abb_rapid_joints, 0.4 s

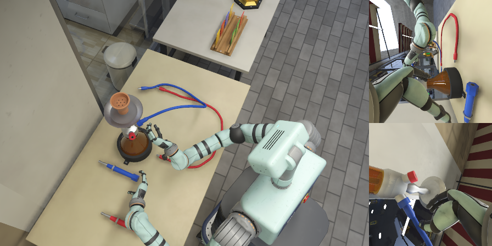R joints 63 0 -65 63 -53 -91 84, 603 84 1009, 88 -45 15, 18 61 77, 31, tips 13 18 104, 18 61 105, 4 61 106. L joints 10 35 13 110 102 -68 -73, 510 299 903, 77 -11 -63, -11 95 -30, 81, tips 13 10 103, 18 -89 104, 3 -90 105. Torso joints 223. Base. Camera 86 466 2260, 30 -35 -89, -75 -66 0
T_ROB_R: MoveAbsJ [62.8,0.2,-64.7,62.7,-53.2,-90.8,83.7], vmax, fine, tool0;
T_ROB_R: g_MoveTo 30.5;
T_ROB_R: Set_thumb [12.8,17.8,104.1];
T_ROB_R: Set_index [17.6,60.7,105.2];
T_ROB_R: Set_middle [3.5,61.0,105.5];
T_ROB_L: MoveAbsJ [10.2,35.3,13.0,110.4,101.6,-68.2,-73.0], vmax, fine, tool0;
T_ROB_L: g_MoveTo 80.6;
T_ROB_L: Set_thumb [12.7,10.4,103.3];
T_ROB_L: Set_index [17.8,-89.1,104.2];
T_ROB_L: Set_middle [3.4,-89.6,105.2];
Set_torso [223.4];
Set_base [0.0,0.0,0.0];

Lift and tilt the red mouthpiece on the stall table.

T_ROB_R: MoveAbsJ [62.7,0.2,-64.7,62.5,-53.3,-90.9,83.8], vmax, fine, tool0;
T_ROB_R: g_MoveTo 30.3;
T_ROB_R: Set_thumb [12.9,17.9,104.1];
T_ROB_R: Set_index [17.2,61.3,105.5];
T_ROB_R: Set_middle [3.2,60.6,105.8];
T_ROB_L: MoveAbsJ [7.6,35.7,13.3,102.4,112.1,-80.0,-58.4], vmax, fine, tool0;
T_ROB_L: Set_thumb [12.7,10.2,103.3];
T_ROB_L: Set_index [17.8,-89.0,104.3];
T_ROB_L: Set_middle [3.4,-89.4,105.3];
